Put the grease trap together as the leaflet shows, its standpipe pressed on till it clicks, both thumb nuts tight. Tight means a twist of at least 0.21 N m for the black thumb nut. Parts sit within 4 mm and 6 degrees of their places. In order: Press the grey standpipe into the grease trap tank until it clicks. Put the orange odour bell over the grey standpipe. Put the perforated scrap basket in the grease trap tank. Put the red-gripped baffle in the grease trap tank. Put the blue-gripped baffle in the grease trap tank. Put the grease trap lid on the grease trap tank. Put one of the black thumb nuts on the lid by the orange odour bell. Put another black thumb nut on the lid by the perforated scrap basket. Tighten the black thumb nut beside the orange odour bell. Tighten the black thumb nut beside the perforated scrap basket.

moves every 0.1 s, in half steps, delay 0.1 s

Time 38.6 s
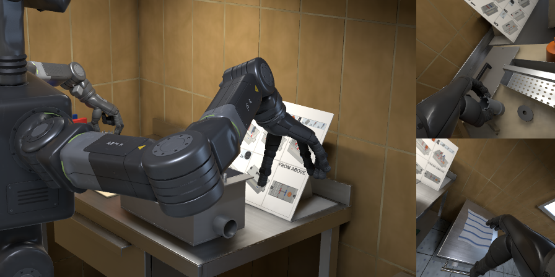C517 R538621558500600500588500548096t515488623i521606624m504606625r487607622l472604602e490590473 L421668780500600500402500483025t516473624i524434625m506432625r490460561l479460555e365604711

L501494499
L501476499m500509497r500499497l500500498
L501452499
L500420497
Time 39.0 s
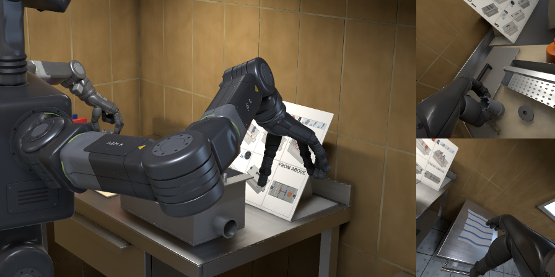C517 R538621558500600500588500548096t515488623i521606624m504606625r487607622l472604602e490590473 L421665780500600500402500483025t516473624i524434625m506432625r491460558l479460553e365604711

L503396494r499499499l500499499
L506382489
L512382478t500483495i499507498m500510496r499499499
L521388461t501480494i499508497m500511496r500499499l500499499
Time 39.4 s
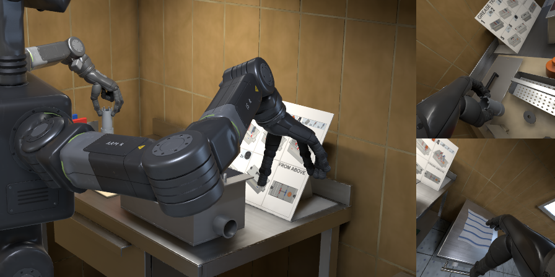C517 R538621558500600500588500548096t515488623i521606624m504606625r487607622l472604602e490590473 L422642778500600500402500482011t516464622i523439624m506437623r490458557l478459552e361598710

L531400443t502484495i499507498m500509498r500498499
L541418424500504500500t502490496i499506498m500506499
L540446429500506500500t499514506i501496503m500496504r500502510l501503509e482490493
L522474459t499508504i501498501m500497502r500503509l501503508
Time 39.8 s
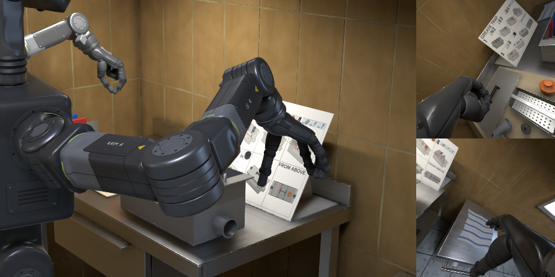C517 R538621558500600500588500548096t515488623i521606624m504606625r487607622l472604602e490590474 L429626765500600501401500484000t517454619i522442623m506444622r490458558l478459552e356596708

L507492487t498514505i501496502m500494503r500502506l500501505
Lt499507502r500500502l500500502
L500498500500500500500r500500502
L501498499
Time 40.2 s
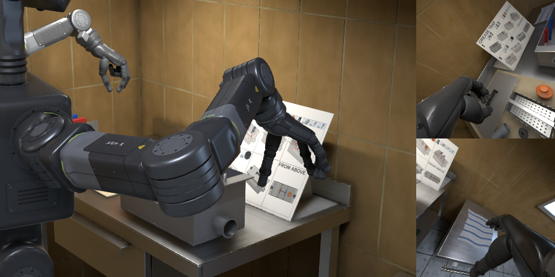C517 R538621558500600500588500548096t515488623i521606624m504606625r487607622l472604602e490589473 L430625764500600500401500485013t515467624i523439625m506439625r490460564l479461558e355595708

L497510503504498502500t500504500i500497500m500497500
L490528510510496502500t500501500i500499500m500499500
L484550518517492503500t500506500i500494500m500494500
L478568526524490505500t500501500i500499500m500499500
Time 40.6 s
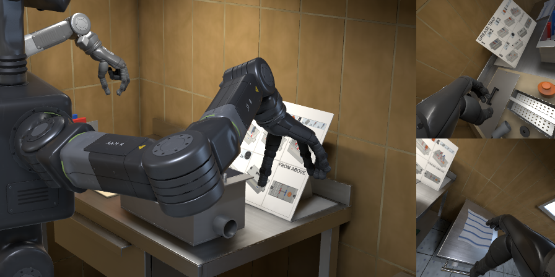C517 R538621558500600500588500548096t515488623i521606624m504606625r487607622l472604602e490589473 L428631766498600507402499482019t515470624i523436625m506436625r490460566l479461559e353597707

L475578529527490505500t500506500i500494500m500494500
L475580529527490505500t500502500i500497500m500498500
L478578526527490505500t500506500i500494500m500494500
L481574524525488506500t500510500i500491500m500490500
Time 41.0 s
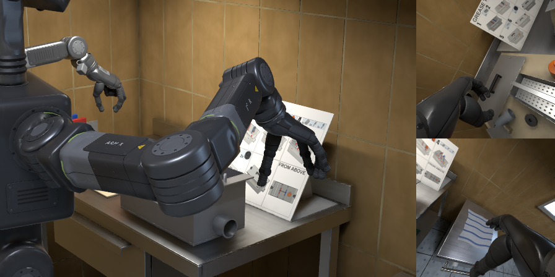C517 R538621558500600500588500548096t515488623i521606624m504606625r487607622l472604602e490589473 L423647773493597524403499475028t515474624i523431625m506431625r490460566l479461559e346601705

L487568518520492503500t500512500i500489500m500488500
L490562513510496502500
L494558506m500496500
L499556501
